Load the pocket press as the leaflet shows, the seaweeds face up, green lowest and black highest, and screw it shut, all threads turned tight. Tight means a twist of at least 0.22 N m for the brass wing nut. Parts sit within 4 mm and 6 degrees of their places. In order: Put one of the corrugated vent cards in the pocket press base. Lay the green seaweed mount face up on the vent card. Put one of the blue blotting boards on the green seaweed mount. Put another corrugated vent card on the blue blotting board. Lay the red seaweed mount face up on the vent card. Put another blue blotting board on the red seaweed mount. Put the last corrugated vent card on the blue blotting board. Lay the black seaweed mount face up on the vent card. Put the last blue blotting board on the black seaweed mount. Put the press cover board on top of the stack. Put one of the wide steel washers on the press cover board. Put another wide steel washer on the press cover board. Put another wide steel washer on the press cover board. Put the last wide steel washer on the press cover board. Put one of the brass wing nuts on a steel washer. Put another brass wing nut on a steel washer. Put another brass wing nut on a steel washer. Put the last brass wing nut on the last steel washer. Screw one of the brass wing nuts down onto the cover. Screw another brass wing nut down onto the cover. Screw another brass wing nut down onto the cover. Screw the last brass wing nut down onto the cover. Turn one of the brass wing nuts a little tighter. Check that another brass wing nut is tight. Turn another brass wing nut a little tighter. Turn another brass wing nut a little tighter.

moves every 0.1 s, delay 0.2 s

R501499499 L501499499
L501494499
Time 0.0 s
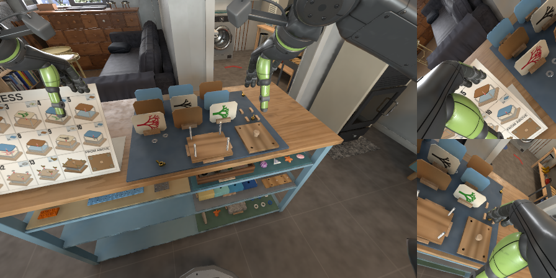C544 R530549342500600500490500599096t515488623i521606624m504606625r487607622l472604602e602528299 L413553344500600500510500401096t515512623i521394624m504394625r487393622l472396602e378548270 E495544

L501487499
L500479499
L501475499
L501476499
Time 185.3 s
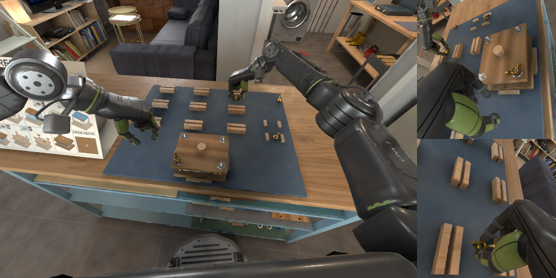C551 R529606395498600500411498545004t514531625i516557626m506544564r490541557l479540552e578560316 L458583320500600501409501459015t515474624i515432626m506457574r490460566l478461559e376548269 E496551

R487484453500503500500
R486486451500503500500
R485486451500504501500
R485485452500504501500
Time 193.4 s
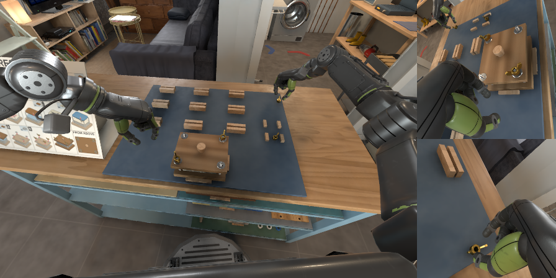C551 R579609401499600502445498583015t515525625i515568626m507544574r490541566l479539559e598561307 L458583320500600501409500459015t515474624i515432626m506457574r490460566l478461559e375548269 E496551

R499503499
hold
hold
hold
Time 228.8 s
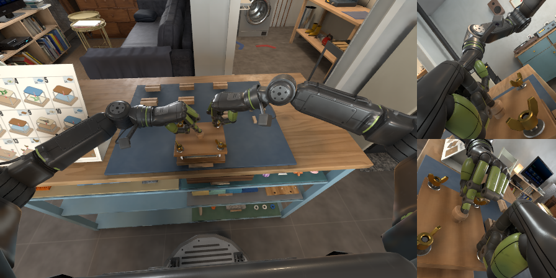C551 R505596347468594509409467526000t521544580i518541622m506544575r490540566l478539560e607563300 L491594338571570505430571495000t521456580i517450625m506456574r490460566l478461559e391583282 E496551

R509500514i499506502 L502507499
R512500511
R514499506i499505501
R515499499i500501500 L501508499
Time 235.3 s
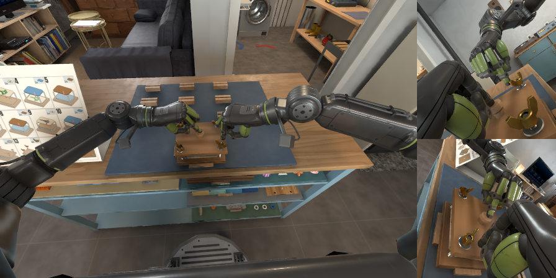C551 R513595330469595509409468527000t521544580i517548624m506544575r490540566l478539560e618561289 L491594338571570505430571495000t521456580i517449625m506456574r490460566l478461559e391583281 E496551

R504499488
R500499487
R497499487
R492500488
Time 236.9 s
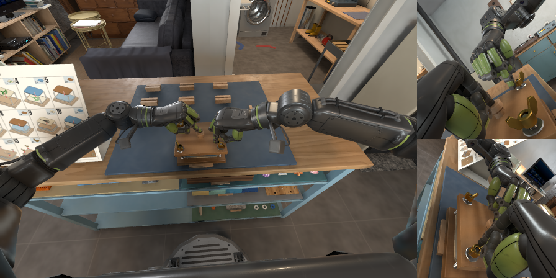C551 R508596329469595509409468526000t521544580i517551625m506544575r490540566l478539560e616561292 L492594338571570505430572495000t521456580i517449625m506456574r490460566l478461559e392583282 E496551

R514500495i501496499
R511500490i501494498
R507500487i501492498
R502500485499500500500
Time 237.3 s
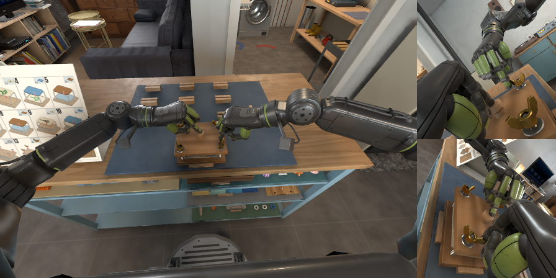C551 R514596329469595510409468527000t521544580i516555626m506544575r490540566l478539560e620561287 L492594338571570505430572495000t521456580i517449625m506456574r490460566l478461559e391583281 E496551

R498499485i501493498
R492500485i501496499
R489500488i500498499
R486500493i500501500
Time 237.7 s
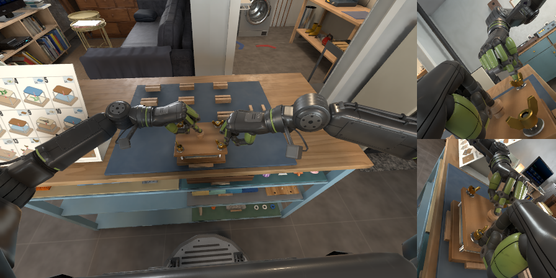C551 R515596324469595509409468527000t521544580i517548625m506544575r490540566l478539560e621560285 L491594338571570505430571495000t521456580i517449625m506456574r490460566l478461559e391583281 E496551

R484499498
R486499505i499504502 Li500502499
R489499510i499505502 Li500502499
R494499513
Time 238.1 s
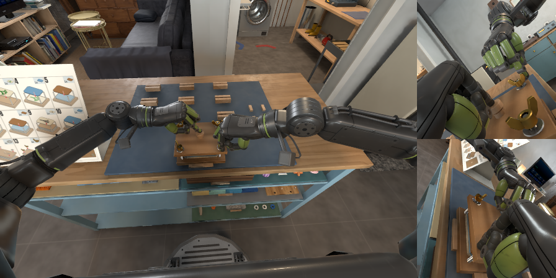C551 R510596321469595509409468527000t521544580i518543623m506544575r490540566l478539560e618561288 L491594338571570505430571495000t521456580i517449625m506456574r490460566l478461559e391583282 E496551

R498499514i499506502
R502499515i499506502
R506499515e501496500
R509499512i499505501
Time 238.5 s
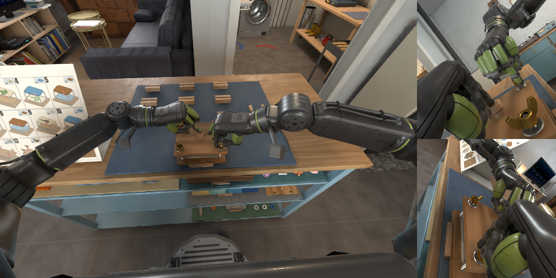C551 R507596325469595508409468527000t521544580i518546624m506544575r490540566l478539560e615562292 L491594338571570505430571495000t521456580i517449625m506456574r490460566l478461559e391583282 E496551

R513500509i499504501
R515500504i499503501
R515500498i500497500
R512500491i501495499
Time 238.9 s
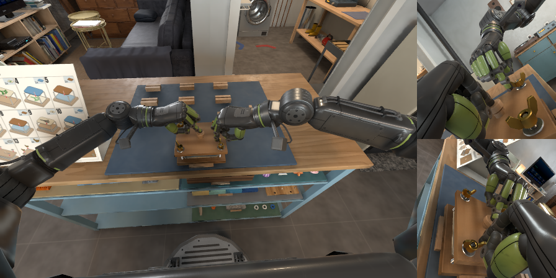C551 R511596330469595509409468527000t521544580i516555626m506544575r490540566l478539560e617561290 L492594338571570505430572495000t521456580i517449625m506456574r490460566l478461559e392583281 E496551

R508500487i501495498
R503500485i501494498
R499500485i501493497
R495500486i501494498
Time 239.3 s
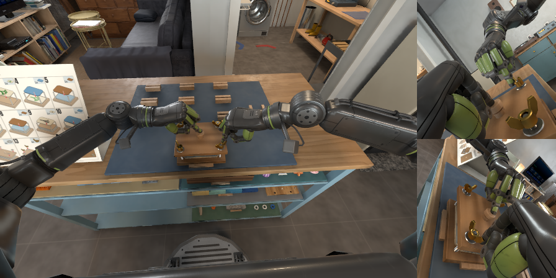C551 R515596327469595509409468527000t521544580i516553626m506544575r490540566l478539560e620561286 L491594338571570505430572495000t521456580i517449625m506456574r490460566l478461559e391583281 E496551

R491499487
R487499491i500499499
R485499496i500502500
R485500503
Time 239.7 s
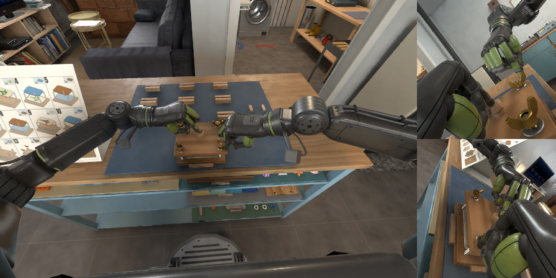C551 R513596322469595509409468527000t521543580i518544623m506544575r490540566l478539560e620561285 L491594338571570505430571495000t521456580i517449625m506456574r490460566l478461559e391583281 E496551

R487499508i499504501
R492499511i499505502
R497499514i499506502
R501499515e497497504
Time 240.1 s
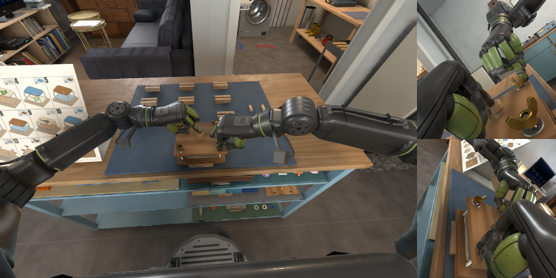C551 R508597322469595509409468527000t521543581i518542623m506544575r490540566l478539560e616562291 L491594338571570505430571495000t521456580i517449625m506456574r490460566l478461559e391583282 E496551

R504499515i499503501e501495501
R508500513i499503501
R512500511i499503501
R515499506i499503501
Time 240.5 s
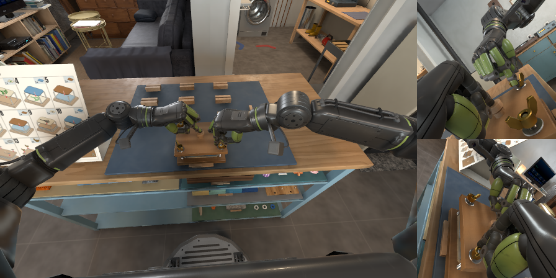C551 R507596327469595509409468527000t521543581i518546624m506544575r490540566l478539560e615561293 L491594338571570505430571495000t521456580i517449625m506456574r490460566l478461559e392583282 E496551

R516499500i500501500
R512500496 Li500503498
R507500496i500498499
R502499498i501493498
